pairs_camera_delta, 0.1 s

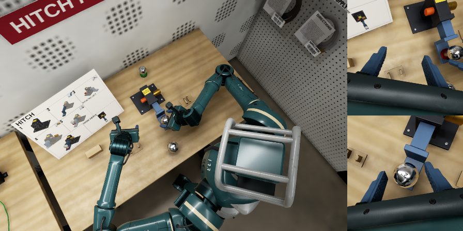R -39 16 1101, -55 4 83, 36 -89 28, 72. L -205 58 1000, -5 -28 96, 100 -6 4, 68. Base. Camera 1179, 1 -31 -95

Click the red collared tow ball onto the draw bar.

R: position x=+15 y=-27 z=-30 rotation rx=-0.1 ry=+0.0 rz=+0.1 grip=+4 | L: position x=+0 y=+0 z=+0 | base forward=+0 left=+0 turn_left=+0.0
